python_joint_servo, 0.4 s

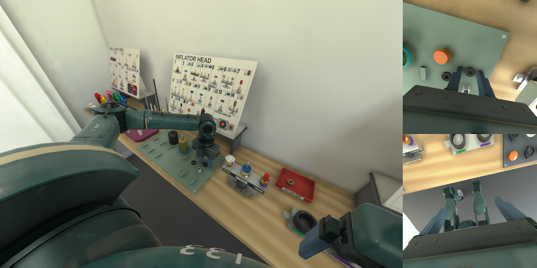R joints 99 33 -70 138 113 -101 108, 243 -99 215, 0 0 -100, 0 -100 0, 110. L joints 75 61 -88 107 80 -81 47, 431 286 13, 0 0 -100, 0 -100 0, 34. Torso joints 305. Base. Camera 98 53 481, 63 49 -60, 61 -79 0
right.servo_j([1.720, 0.582, -1.227, 2.403, 1.975, -1.757, 1.881])
right.gripper.move(0.110)
left.servo_j([1.307, 1.057, -1.537, 1.862, 1.391, -1.421, 0.812])
left.gripper.move(0.034)
torso.move(0.305)
base.move(0.000, 0.000, 0.000)

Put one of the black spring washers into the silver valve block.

left.servo_j([1.307, 1.056, -1.537, 1.863, 1.391, -1.421, 0.813])
left.gripper.move(0.000)
